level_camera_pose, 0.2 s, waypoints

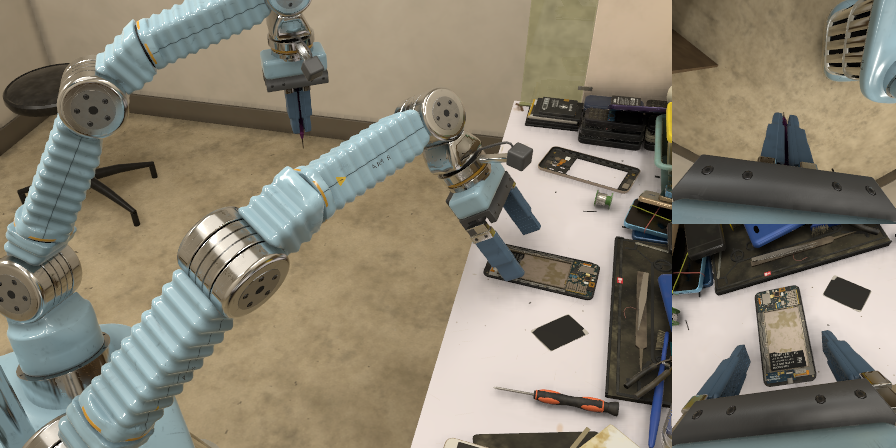R 213 659 764, 55 80 -25, -41 0 -91, 94. L -94 587 1012, 1 100 0, -98 0 -21, 7. Camera 695, -4 62 78, 100 6 0
R553665441555580475459500409094 L476647503501600500402500479007

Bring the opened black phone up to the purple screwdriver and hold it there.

R555665440555580476460500409094 L476647503501600500402500479000
